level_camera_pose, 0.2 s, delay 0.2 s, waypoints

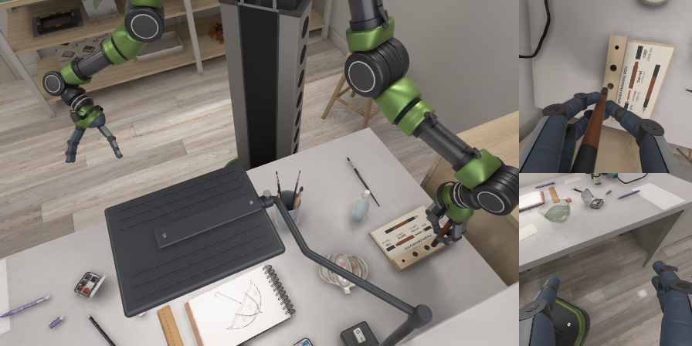R -526 828 701, 7 67 -74, -100 3 -7, 126, tips 0 -75 146, 12 74 147, -12 74 147. L 428 810 420, 6 99 -12, -49 14 86, 0, tips 0 7 145, 12 -14 147, -12 0 143. Base. Camera 922, -2 80 60, 100 3 0
R368707425507567426400503493126t500500500i500500500m500500500 L607703355506599488451514586000t500500500i500500500m500500500 B500500500

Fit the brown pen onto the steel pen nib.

L608703356511599493415513551001t500490495i500510496m500502499 B499500500
